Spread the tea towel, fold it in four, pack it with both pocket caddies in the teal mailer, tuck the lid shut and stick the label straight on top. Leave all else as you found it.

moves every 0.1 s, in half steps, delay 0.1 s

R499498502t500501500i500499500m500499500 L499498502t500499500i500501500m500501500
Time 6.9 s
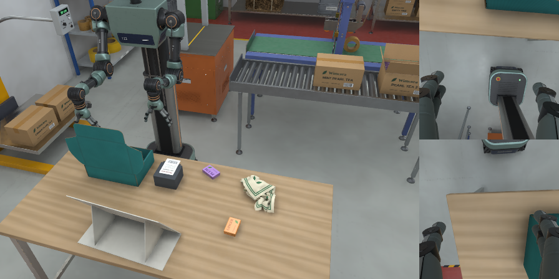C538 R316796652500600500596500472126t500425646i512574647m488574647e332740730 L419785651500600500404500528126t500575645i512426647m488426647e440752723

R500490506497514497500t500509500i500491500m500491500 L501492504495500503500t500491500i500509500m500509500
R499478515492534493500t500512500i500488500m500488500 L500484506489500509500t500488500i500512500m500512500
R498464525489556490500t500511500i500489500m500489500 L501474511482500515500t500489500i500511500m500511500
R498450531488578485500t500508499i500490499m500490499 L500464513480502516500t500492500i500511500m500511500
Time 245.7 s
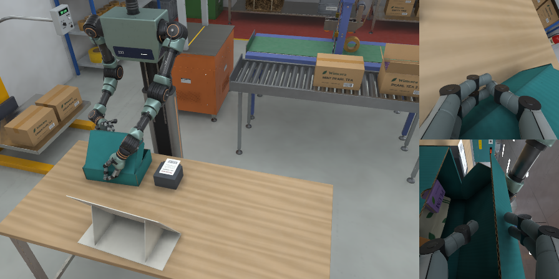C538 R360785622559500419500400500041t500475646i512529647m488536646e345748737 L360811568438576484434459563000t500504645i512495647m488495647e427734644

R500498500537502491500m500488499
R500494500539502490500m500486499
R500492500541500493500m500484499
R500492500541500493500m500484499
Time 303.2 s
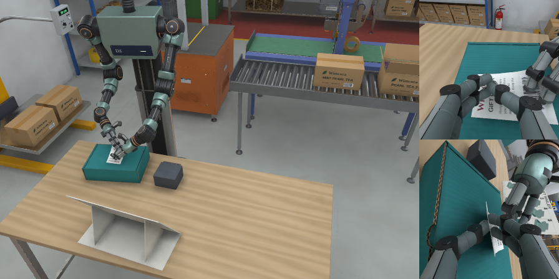C538 R368798612553538424490414450000t500494644i512505645m488508646e346748731 L367798594419558502508507599000t500505644i512496646m488496646e432740667

L499522502
L501522503
hold
hold
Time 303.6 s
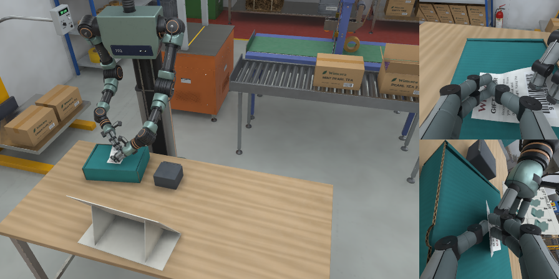C538 R368798612553538424490414450000t500494644i512505645m488507646e345748731 L366801593418558502508508599000t500505644i512496646m488498645e432739664

L503510505
hold
hold
Li500502499
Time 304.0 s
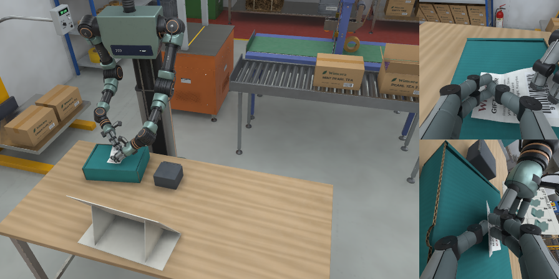C538 R369798612553538424490414450000t500493644i512505645m488507646e345748731 L366801593418558502508508599000t500505645i512496646m488498645e432738664

R499496502t500506498i500493497m500496498 Lt500498499
R500496500t500499500i500499500m500499500 Lm500499501
R500496500t500499500i500502500m500502500 Lt500499499
R500494500t500497500i500503500m500503500
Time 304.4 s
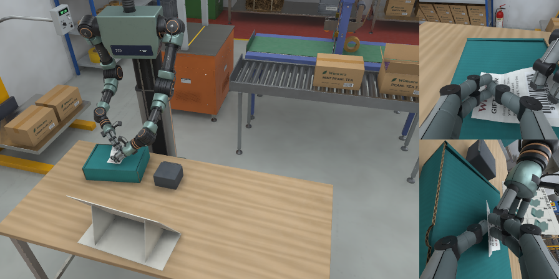C538 R368798612553538424490414450000t500492645i512506646m488507646e345748731 L366801593418558502508508599000t500505644i512496646m488498645e432738664

R501494498t500497500i500504500m500505500
R501494498t500491499i500508500m500509500
R501494498t500483500i500515501m500514501
R501496498t500482500
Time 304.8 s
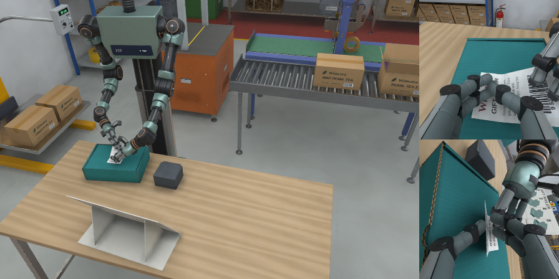C538 R368797612553538424490414450010t500486645i512511645m488514646e346748731 L366801593418558502508508599000t500506644i512497646m488498645e432738664

R500496500t500484500i500510501
R501496504t500489500
R502498507 Lm500498501
R502500511t500499500
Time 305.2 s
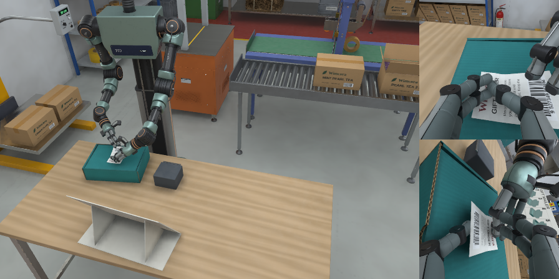C538 R368796611553538424490414450038t500468645i512523646m488523647e346748731 L366801593418558502508508599000t500506644i512497646m488499644e432738664

R502500513t500502500 Lt500499500
R503500516t500503500
R502498518t500504500
R502498518t500504500 Lt500499499
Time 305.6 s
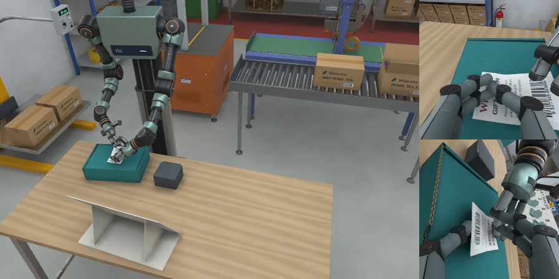C538 R368796613553538424490414450037t500470646i512523647m488524647e346748732 L366801593418558502508508599000t500506645i512497646m488500643e432739664

R501500515t500504500
Rt500504500
Lm500496503
Rt500503499 Lm500495503
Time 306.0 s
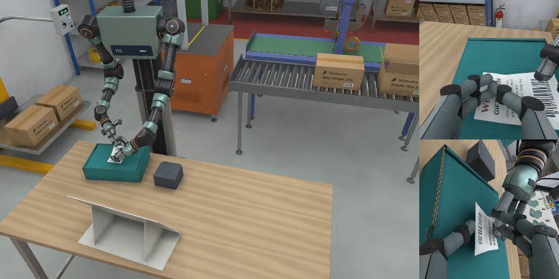C538 R369796614553538424490414450032t500474646i512523647m488524647e346748733 L366801594418558502508508599000t500507644i512497646m488500643e432738664

Lt500499500
hold
hold
R501498509
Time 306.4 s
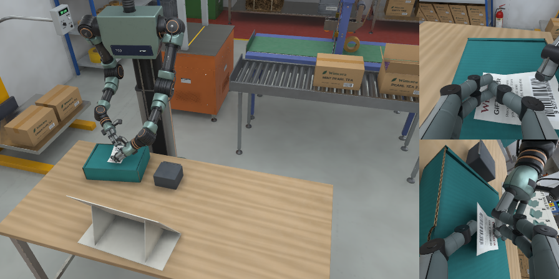C538 R369796614553538424490414450031t500475646i512523647m488524647e346748733 L366801594418558502508508599000t500507644i512497646m488500644e432738664

R501498511
R501500511
Rt500501499
Lt500500499m500494503
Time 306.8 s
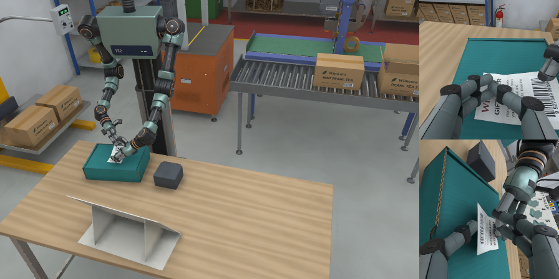C538 R369796615553538424490414450031t500475646i512523647m488524647e347748734 L366801593418558502508507599000t500507644i512497646m488500643e432738664

hold
Rt500499500
Rt500499501
hold
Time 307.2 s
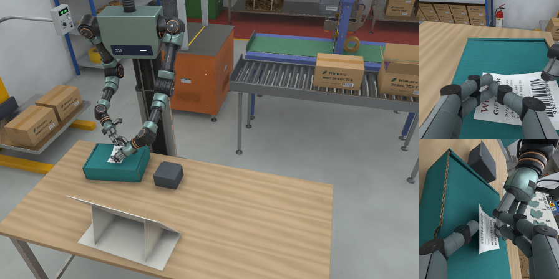C538 R369796616553538424490414450031t500475645i512523647m488524647e346747734 L366801594418558502508508599000t500508644i512498646m488500643e432738664

hold
hold
hold
R502488507t500505500i500495500m500494500
R502476513503500499500
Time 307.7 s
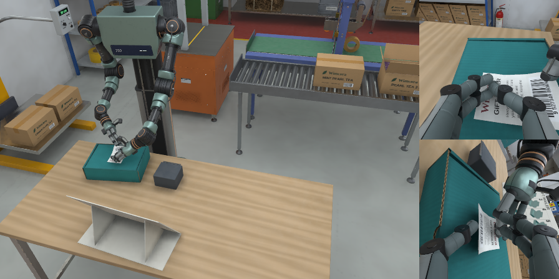C538 R369796616553538424490414450031t500475646i512523647m488524647e346747734 L366801594418558502508508599000t500508644i512498646m488500643e432738664

R499466502513498494500t500506500i500495500m500494500
R496464486527496488500t500506500i500495500m500494500
R493482470549492479500t500505500i500495500m500494500
R489506463567490472500t500505500i500495500m500494500
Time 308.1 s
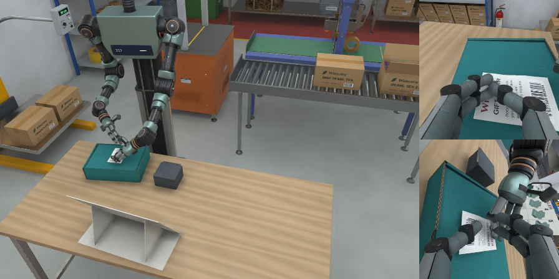C538 R369790616556543429487420441019t500482646i512518647m488517647e346748734 L366801594418558502508508599000t500508644i512498646m488499644e432738664

R486518459573490470500t500505500i500495500m500494500
R487522462573490470500t500505500i500495500m500494500
R491520470561492476500t500505500i500495500m500494500
R494518479544494483500t500505500i500495500m500494500 Lm500494503
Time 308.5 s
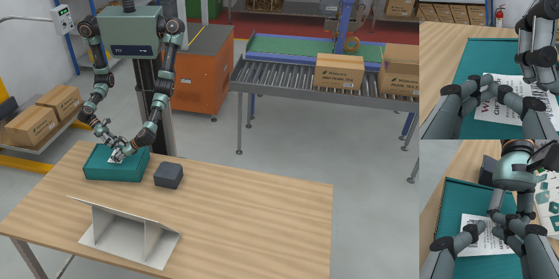C538 R367794609571558460480462410007t500488646i512512647m488510647e334750710 L366801593419558502508508599000t500508644i512498646m488500643e432738664

R498522489524498491500t500505500i500495500
R499526496t500504500i500495500
R501530498500500500500t500503499i500498499m500496499 L505508504
R503528499t500508496i500496498m500493497 Lt500497499i500503499m500496502
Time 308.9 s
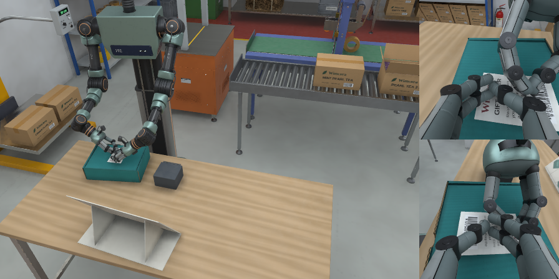C538 R366798606577559474480484403000t500493646i512505646m488505647e330749698 L366801593418558502508508599000t500508644i512498646m488500643e432738664

R503516499t500511494i500494497m500491495 Lt500494497i500505498m500498501
Rt500508496i500497499m500495497 Lt500496498i500504498m500497501
R501510503t500502500i500501501m500499500 Lt500498499i500502499m500497502
Rt500502500m500499500 Lm500496502
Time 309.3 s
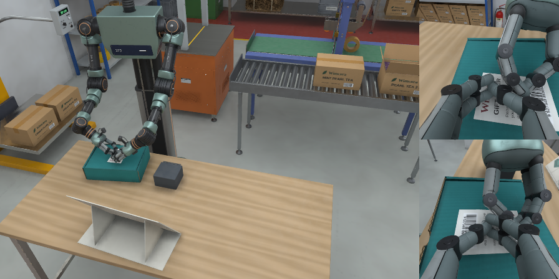C538 R366801605577558474480483404000t500496644i512503645m488503645e330748697 L366801594418558502508508599000t500506643i512499645m488499643e432738664

Lt500499499
Lt500500499i500501500m500496503
hold
R502508511t500502499 L502508501t500499499i500502499m500497502
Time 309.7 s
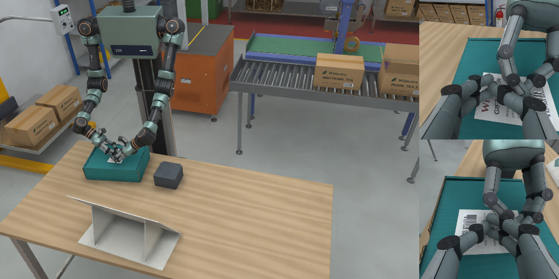C538 R366801605577558474480483403000t500495645i512504646m488503646e330748697 L366801593418558502508508599000t500507643i512498646m488499643e432738664

R503508522 L501508496t500498500
R504508531 L503508492t500500501i500500499m500494503
R506508534t500502499 L503506491i500500501
R506506534 L503506491
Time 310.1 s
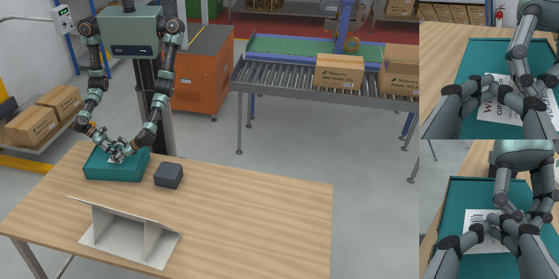C538 R366801609577558473480482404000t500495645i512504646m488506647e330749701 L366802592419558502508507599000t500508644i512499645m488501642e432737662

R506506534 L501506490
R504506531 L501506490m500492504
R504506531 L501506490i500500499
R503506522 L502506494
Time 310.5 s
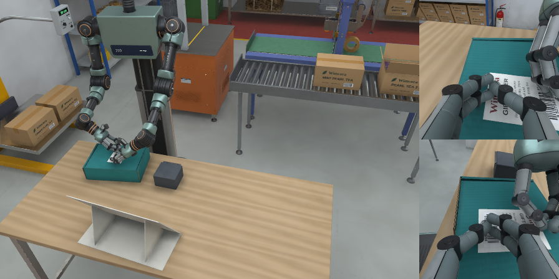C538 R367802615577559474480483404000t500495645i512505646m488506647e331750707 L366802590419558502508507599000t500509644i512499646m488501642e432735659

hold
L503506499
Lt500500499
R501504504 L503504499
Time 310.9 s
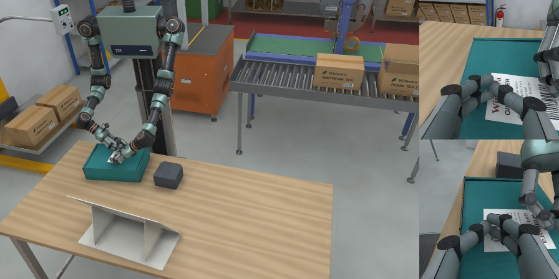C538 R368802617577558474480483404000t500495645i512505646m488506647e332750709 L366802590419558502508507599000t500508644i512498646m488501642e432735658

R499484504t500496500i500504500m500501499 L504484501500502500500t500505501i500495501m500486505
R497458501t500483501i500517501m500514500 L505458504501502503500t500518502i500482502m500473506
R482440498503502505500t500477501i500521501m500524500 L520440511502500501500t500527502i500476501m500470502
R461438497503508509500t500475500i500524500m500524500 L540438520502496494500t500524501i500474500m500475500
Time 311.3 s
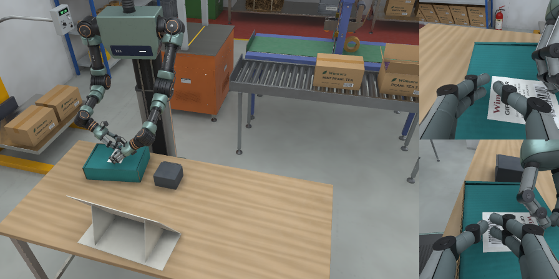C538 R367796616576559474480484403009t500486646i512513646m488512647e331751710 L367796589418558503509507599015t500519645i512489647m488484648e432736660

R442442495504512512500i500516500m500517500 L561442525499490489500t500514500m500485499
R432450494506514515500i500510500 L571448528499488485500t500505500m500494500
R425452492507516517500 L580450527498486482500t500500499m500499500
R417448491508516520500 L588448527496482480500t500499500
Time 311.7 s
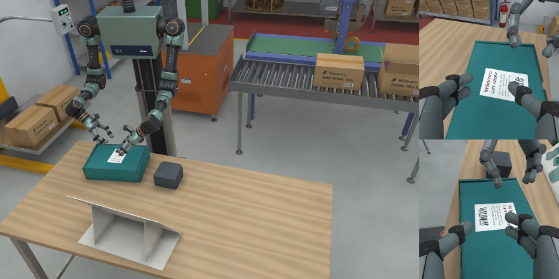C538 R353785615567568470473485405049t500466645i512532647m488532647e324750711 L380785595424565497502506600053t500537646i512468646m488465647e436744673

R409444488508518520500 L595446530497480478500t500499500
R412446491506518519500 L593446531496482480500t500499500m500501499
R422452493507516517500 L581450527496484482500t500499500
R445464494504510512500 L559464520498488487500m500501500
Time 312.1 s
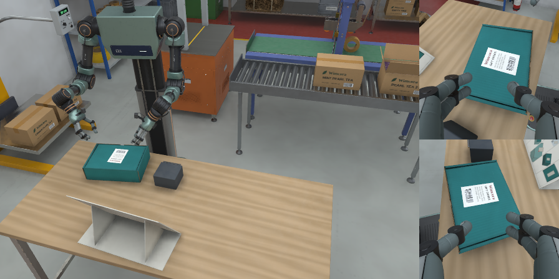C538 R333773612551579466462486409050t500466645i512533647m488533647e306746709 L402773601438577484488510599052t500536645i512467646m488466646e447749686

R463476496503508509500 L540476512499492489500t500499500m500501500
R484490499 L519490506t500499500
R496496501 L508496503
L501498503500500500500
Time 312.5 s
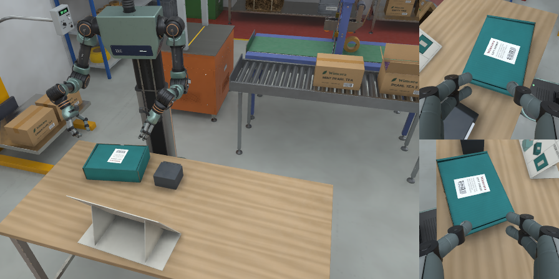C538 R327770611547582466459486410050t500466645i512533647m488533647e302744708 L407770602442579482485511598051t500535645i512467646m488466647e450749688

hold
hold
hold
R504502499t500501500i500499500m500499500 L502500501
R519512494497496495500t500505500i500495500m500495500
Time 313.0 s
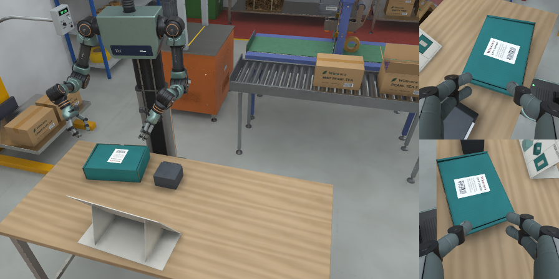C538 R327770611547581466459486410050t500466645i512533647m488533647e302744708 L407770602442579482485511598051t500535645i512467646m488466647e450749688

R534522486497492491500
R547532480496490488500t500505500i500495500m500495500
R552536477495488490500t500505500i500495500m500495500
R554536478494488487500t500505500i500495500m500495500
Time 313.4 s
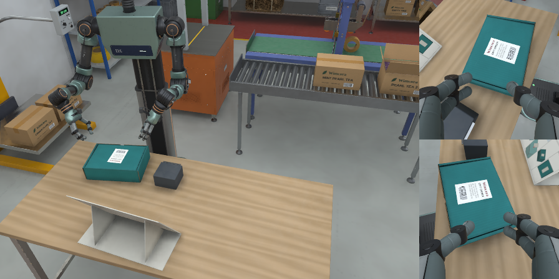C538 R334775608553578467463486408041t500470645i512529647m488528647e308746705 L407770602442580482485511598051t500535645i512467646m488466647e450749688

R552534477494490487500t500505500i500495500m500495500
R551536479494490487500t500505500i500495500m500495500
R552536477494488487500t500505500i500495500m500495500
R551536479494488487500t500505500i500495500m500495500
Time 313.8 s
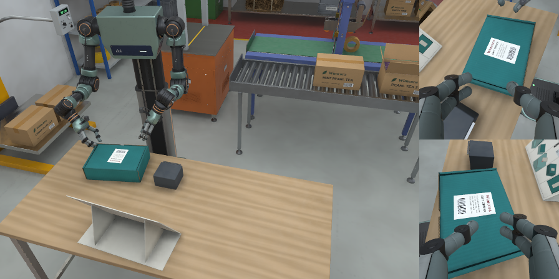C538 R345783603563571469469485406030t500476645i512523647m488523647e318748700 L407770602442579482485511598051t500535645i512467646m488466647e450749688

R552536477494488487500t500505500i500495500m500495500
R552536477496490488500t500505500i500495500m500495500
R549534479496490488500t500505500i500495500m500495500
R537532485494492492500t500505500i500495500m500494500
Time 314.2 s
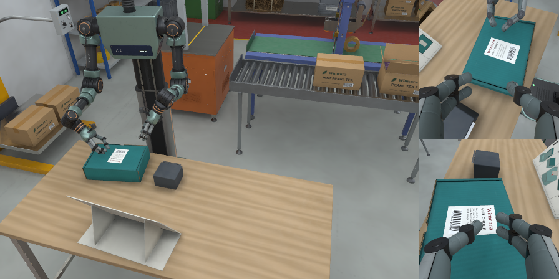C538 R357791598572563472476485404018t500482645i512517647m488517647e325747693 L407770602442579482485511598051t500535645i512467646m488466647e450749688

R524528491496494494500t500505500i500495500m500494500
R514526496t500505500i500495500m500494500
R506524500t500505500i500495500m500494500
R501522503t500505500i500495500m500494500
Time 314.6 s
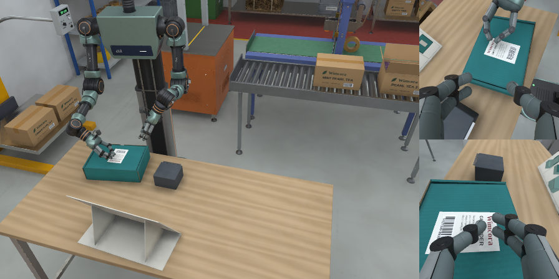C538 R363798595577559474480483403006t500488645i512512647m488511647e328745688 L407770602442579482485511598051t500535645i512467646m488466647e450749688

R499522502t500505500i500494500m500495500
R494516500t500502499i500498499m500498499
R487512500t500506497i500494497m500494497
R481512500t500512494i500491496m500491496
